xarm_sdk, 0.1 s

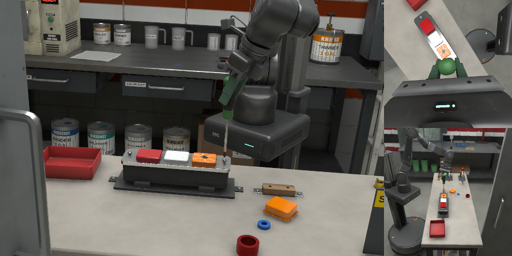R 464 154 244, 3 -39 -92, -100 -8 0, 32. Base. Camera 1318 695 546, -75 -56 -36, -62 79 5
arm.set_servo_cartesian([463.6, 154.2, 243.8, 179.8, -23.3, -85.5])
arm.set_gripper_position(250)
base.move(0.0, 0.0, 0.0)

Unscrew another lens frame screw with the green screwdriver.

arm.set_servo_cartesian([464.4, 154.1, 243.1, 179.7, -23.4, -105.0])
arm.set_gripper_position(0)
base.move(0.0, 0.1, 0.0)
